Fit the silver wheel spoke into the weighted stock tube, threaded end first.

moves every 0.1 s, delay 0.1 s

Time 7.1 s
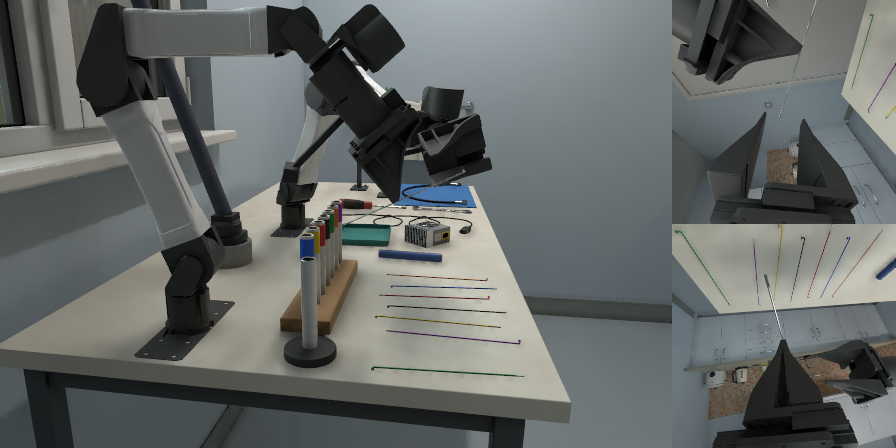C514 R522535427566575505492500600000 L536525440502503400541591504045

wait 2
L499502488500500497500
L498504477500500494490
L498505470500500493500
L499506469500500495495
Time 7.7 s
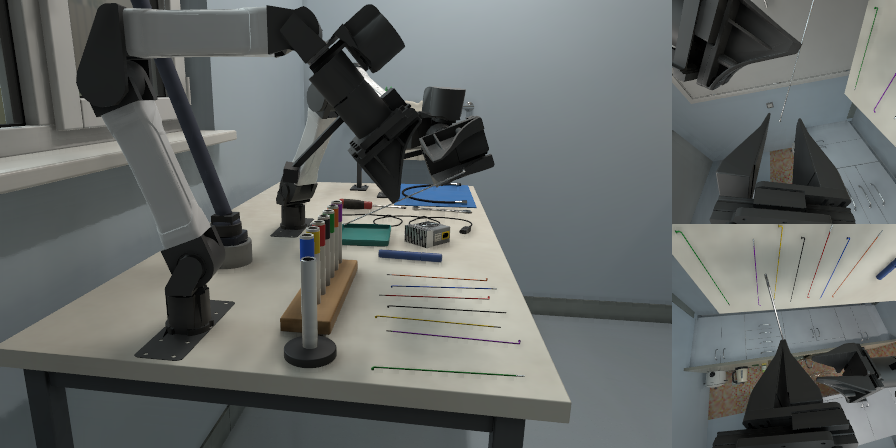C514 R522535427566575505492500600000 L536525435502503400546589504035

L500505472501500497500
L500504478
L500502487
hold
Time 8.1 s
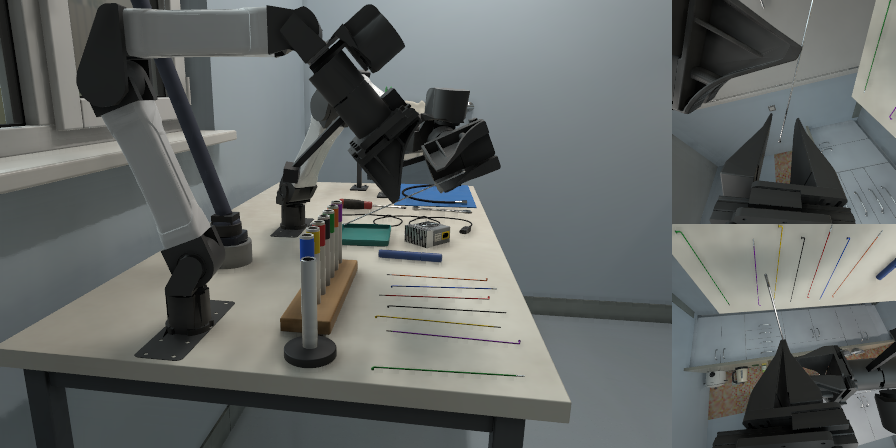C514 R522535427566575505492500600000 L536526426502503400549587504030

hold
L501503499500500500470
hold
hold
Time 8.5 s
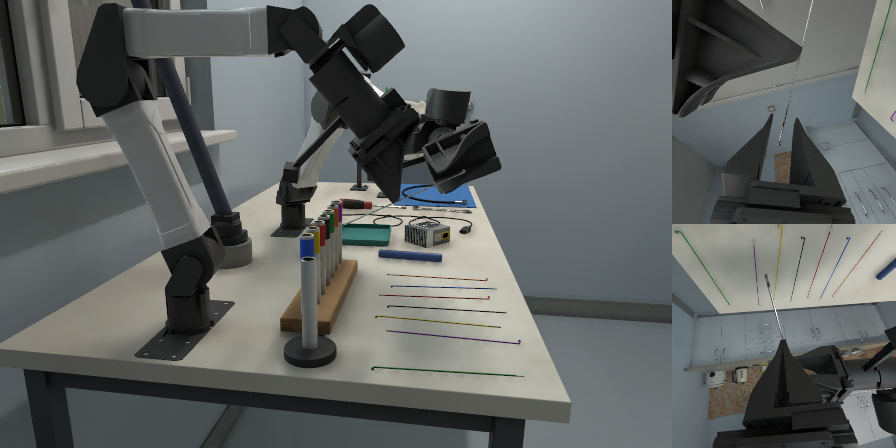C514 R522535427566575505492500600000 L536527425502503400549587504017

hold
hold
hold
R501500501500499499524
hold
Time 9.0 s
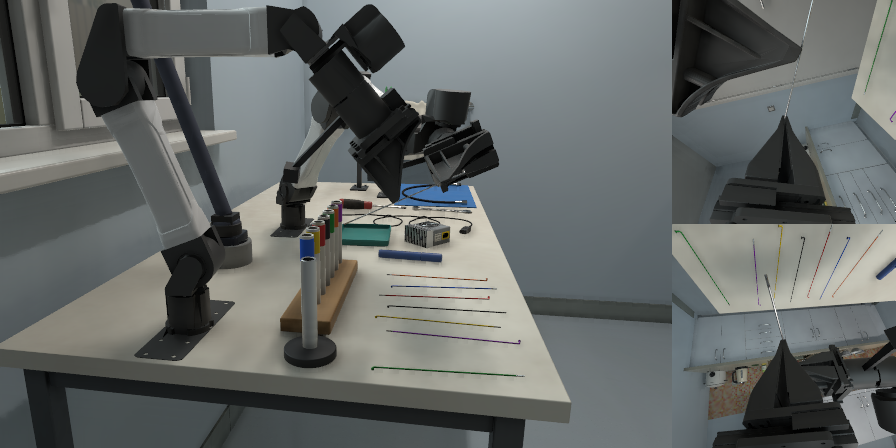C514 R522535427566575505492500600000 L535527425502503400548588504001

hold
hold
R498494501
R492484500
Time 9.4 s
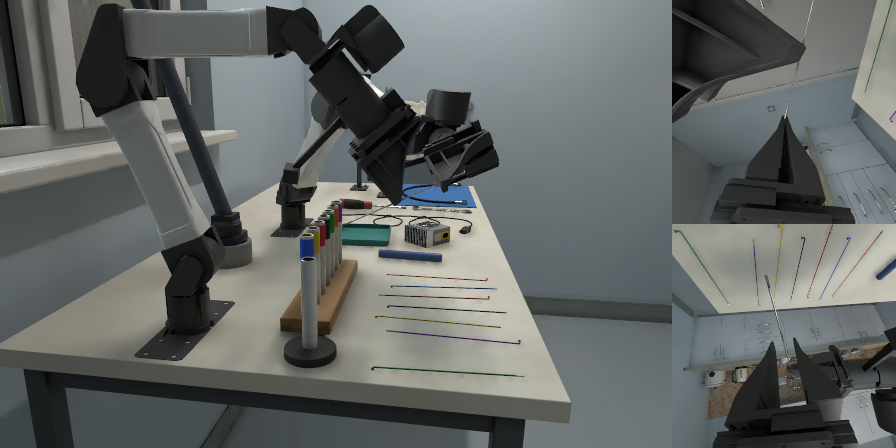C514 R522536427567574505492500600024 L535527425502503400548588504001

R486480490501502502500
R483483474502507506500
R477490459502512509500 L498497497501499497500
R470497451502514511500 L493492493502497493500
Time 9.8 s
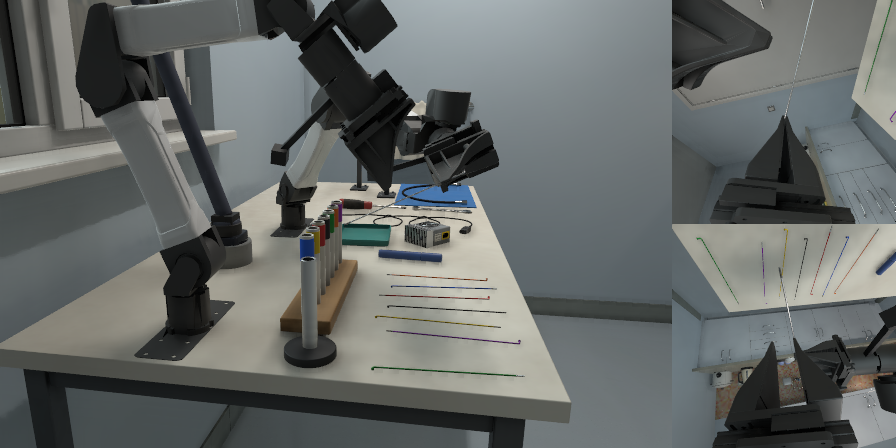C514 R517529420564577502498499600024 L535527425502503400548587504001

R461502449502514512500 L486485488502495488500
R455506453502514511500 L480477483503494483500
R451510459503513510500 L476473481503493481500
R447514464503512510500 L473473482503493480500
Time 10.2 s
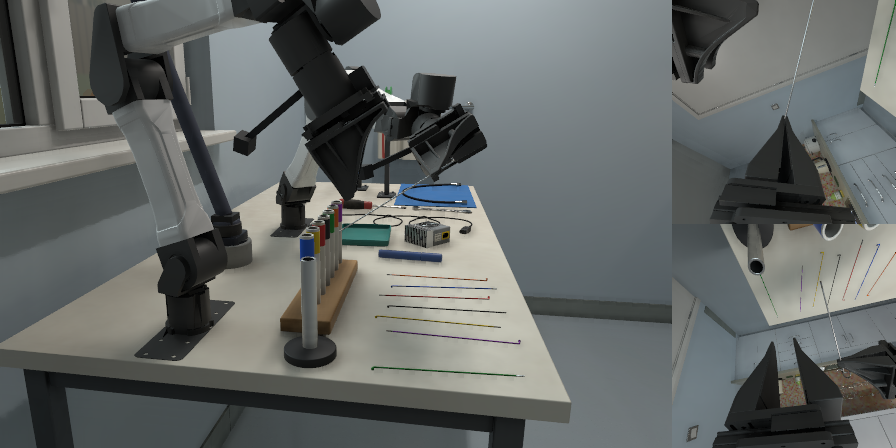C514 R503530402552585493517498598024 L530521420509506401561578510001

R445518468502511509500 L471475483503493480500
R446521471502510508500 L471477483504493480500
R447523474502510508500 L470479484504493480500
R447523477502510508500 L469480486503493479500
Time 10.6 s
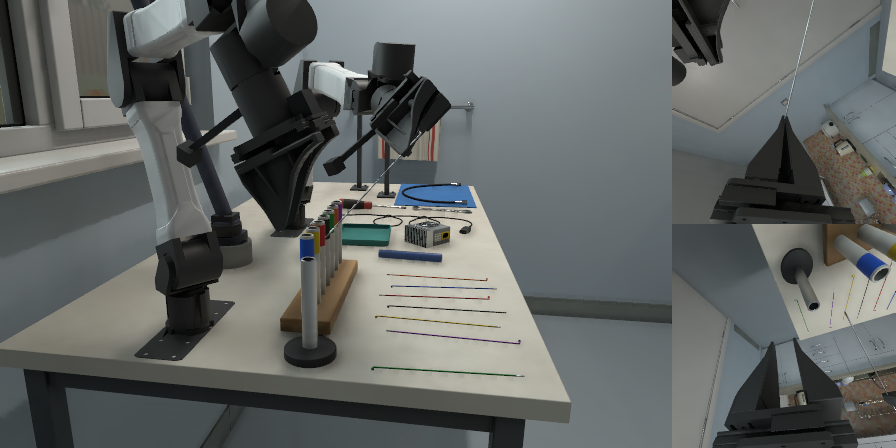C514 R483537388540591488532499595024 L519513413520507402578560520001

R451521481502508506500 L468483487503492479500
R460518486502506505500 L468483488503492480500
R472513491502504503500 L468486488503493480500
R486507496 L467490488504493480500
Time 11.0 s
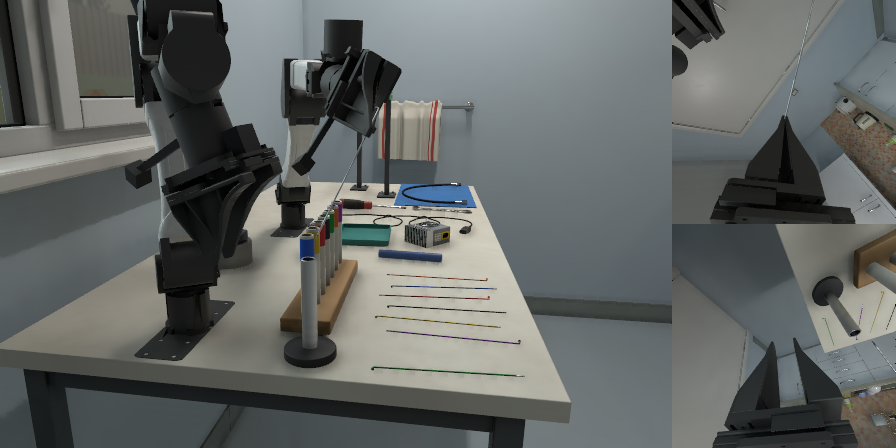C514 R466544381531594485541500591024 L507506407530504405588537530001

L467493489505492480500
L467494490504492480500
R500501501 L470497492504493482500
L475498493503495485500
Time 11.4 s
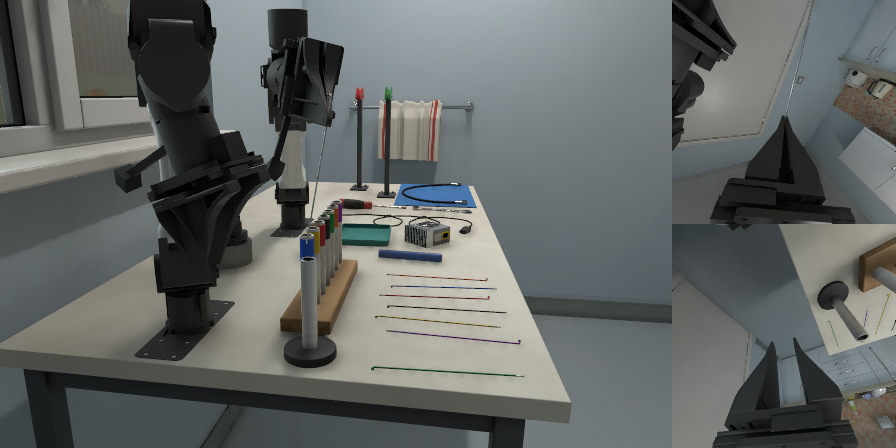C514 R463545380530594485543500590024 L495503403540500408591512540001

L483499495502496489500
L491499497
hold
hold
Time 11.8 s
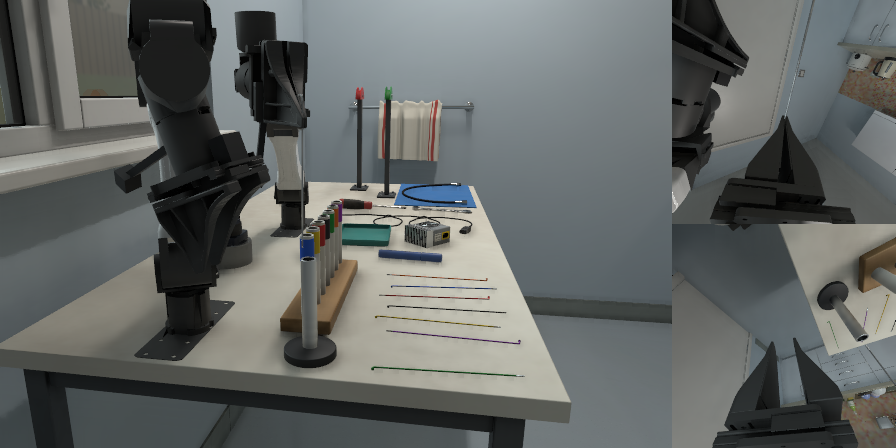C514 R463545380530594485543500590024 L489503402544498410590500544001

hold
L503503498501499499500
L505507496503499498500
L505512497
L504516498502500499500
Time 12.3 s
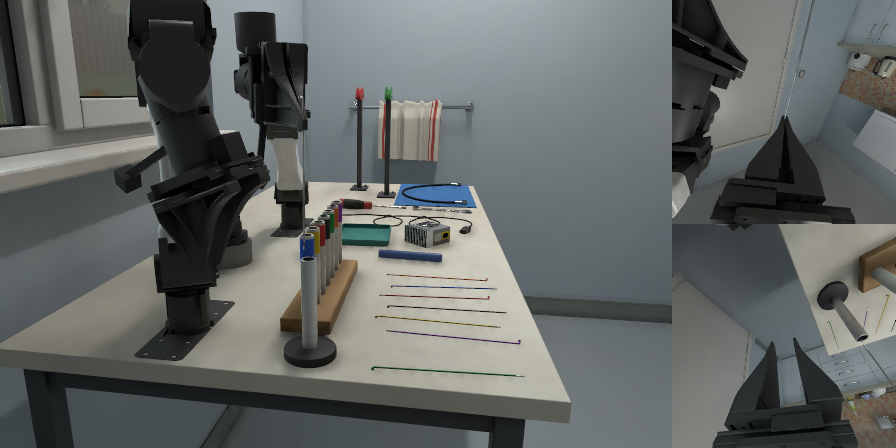C514 R463546380530594485543500590024 L490504401544499410590498544001

L502521499
L501522501
L501525501
L501529500
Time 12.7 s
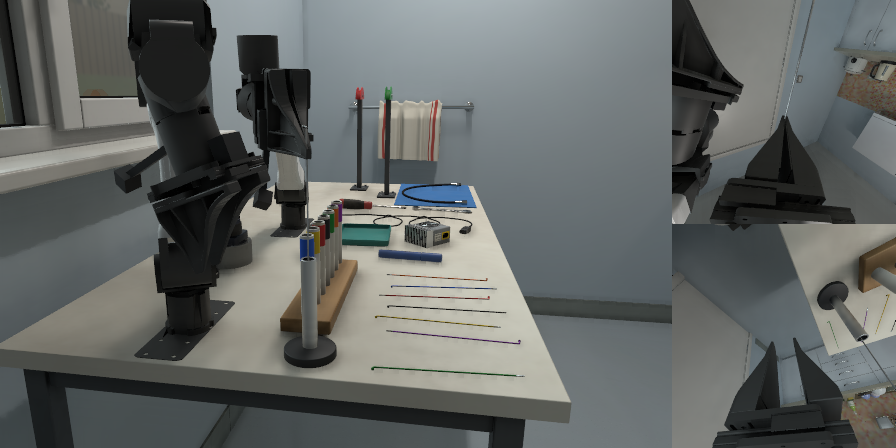C514 R463546380530594485543500590024 L490513400544501410590497544001

L500534499
L500535499
L500533500
L500531500
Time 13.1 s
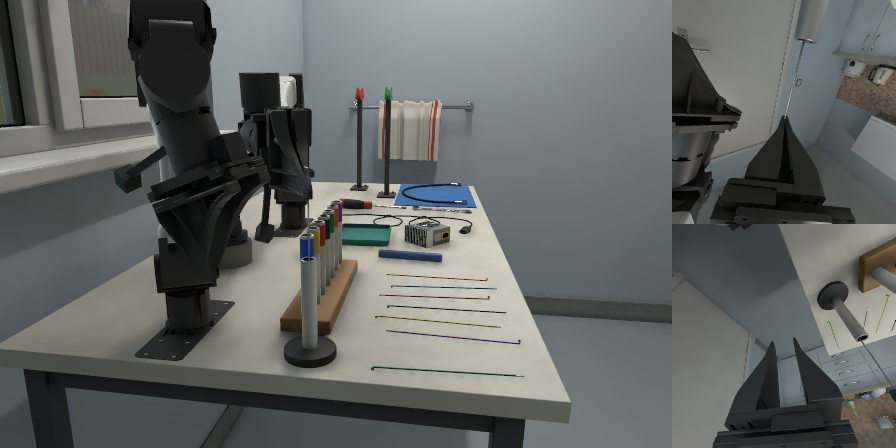C514 R463546380530594485543500590024 L490526400544500410590497544001

L500528499
L500523499
L500518499
L500513499
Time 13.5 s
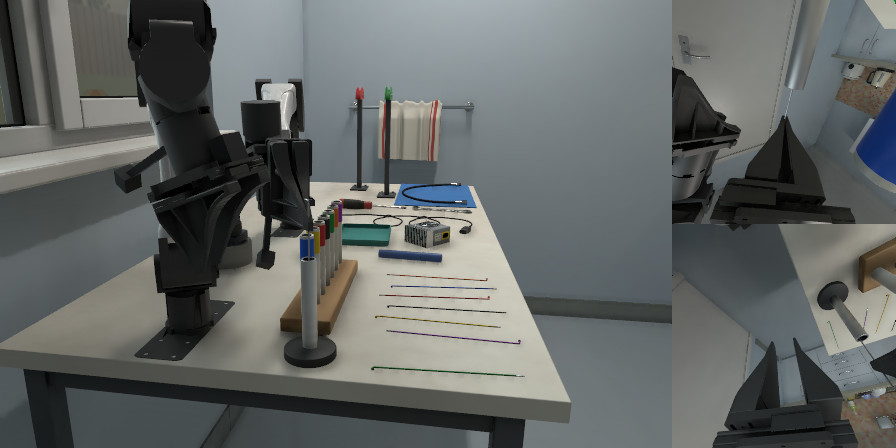C514 R463546380530594485543500590024 L490535400544500410590498544001

hold
hold
L500503500
hold
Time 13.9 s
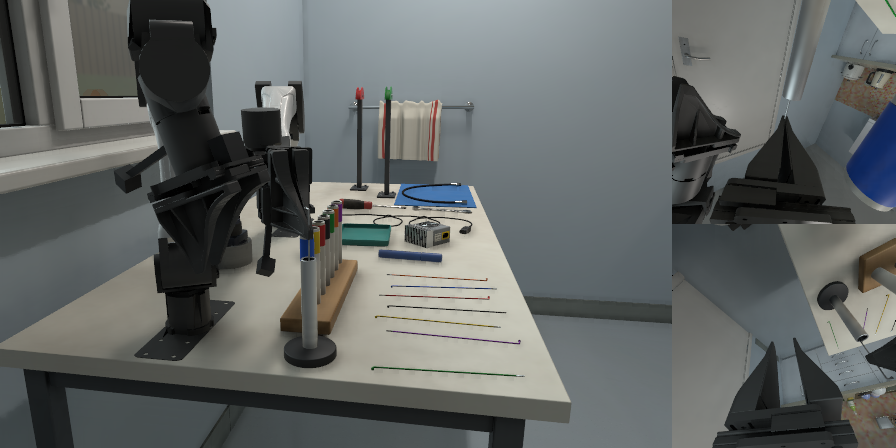C514 R463546380530594485543500590024 L490537400544500410590498544001

L500502500501500500540
L500501500501500500540
L500499502501500500540
L497494511501500499532
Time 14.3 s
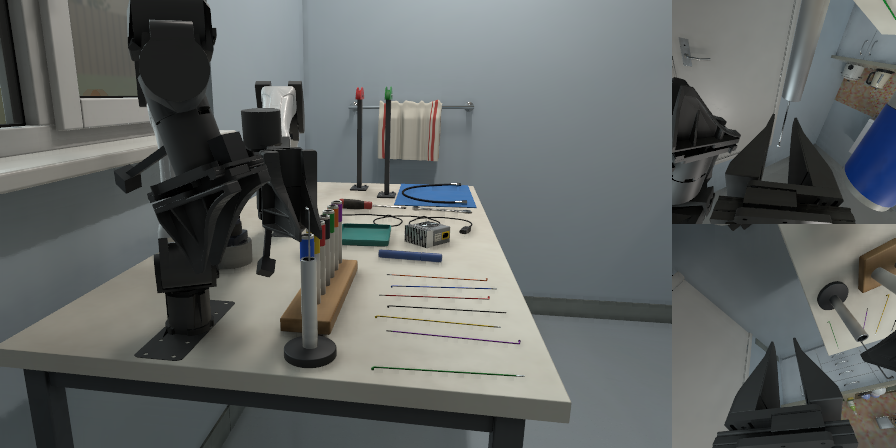C514 R463546380530594486543500590024 L490537400544500410590498544035

L493488523501500499523
L491479536500500500500
L489473544499500500506
L490469548
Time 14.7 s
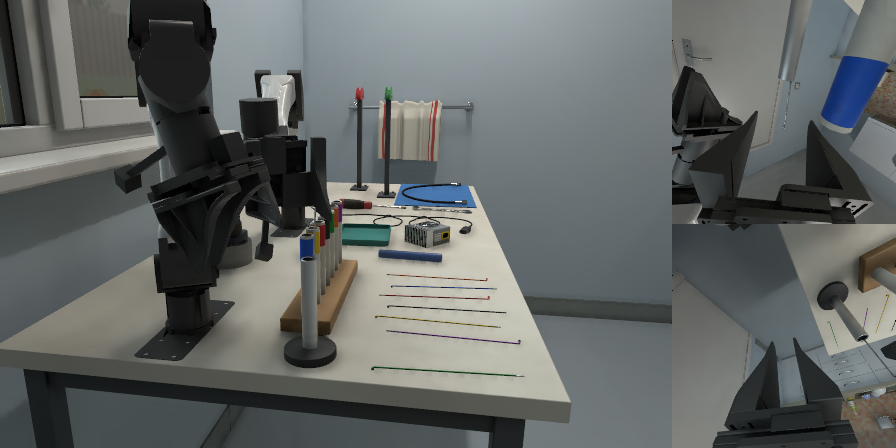C514 R463546380530594486543500590024 L487533410544501410590497544072

L491469547499500500503
L494472541
L496479533
L498488520
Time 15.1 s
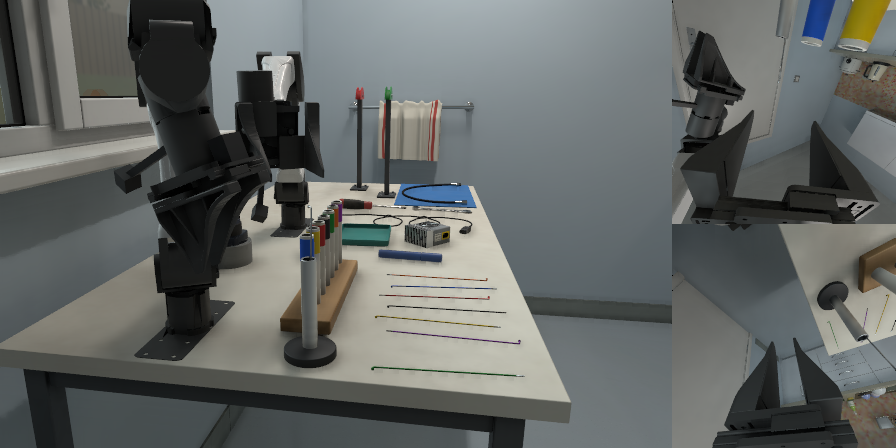C514 R463546380530594486543500590024 L484521426543500410590497543075

hold
hold
hold
hold
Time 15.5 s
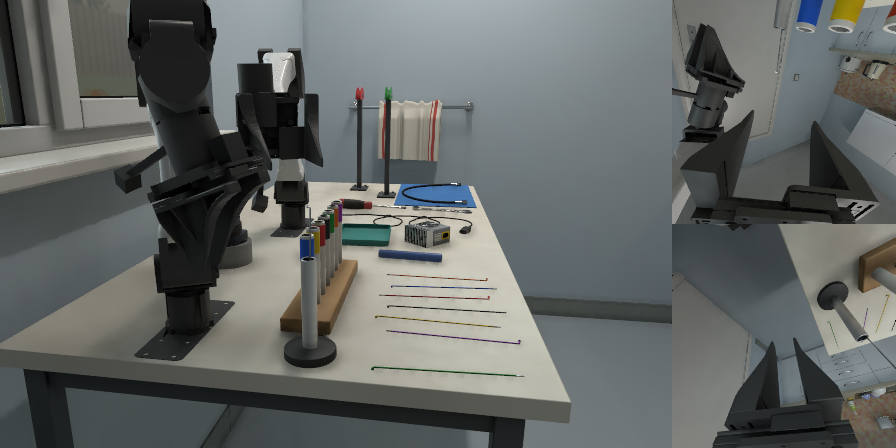C514 R463546380530594486543500590024 L484519429543500410590497543075

hold
hold
hold
hold
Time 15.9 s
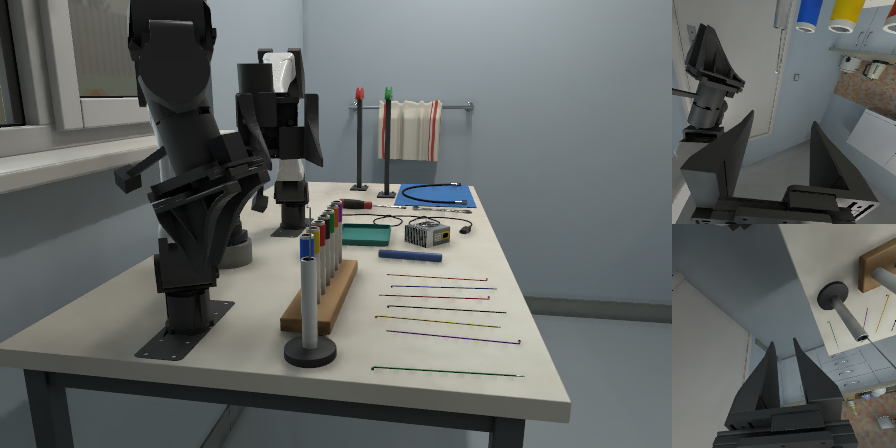C514 R463546380530594486543500590024 L484519429543500410590497543075

hold
hold
hold
hold
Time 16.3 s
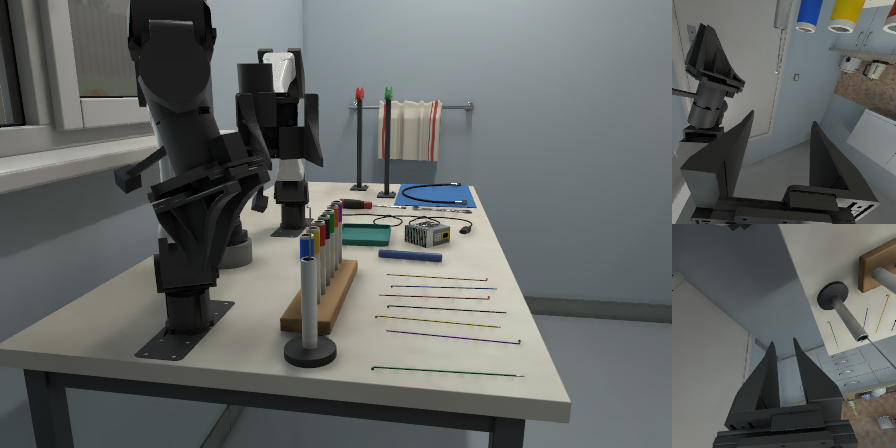C514 R463546380530594486543500590024 L484519429543500410590497543075

done
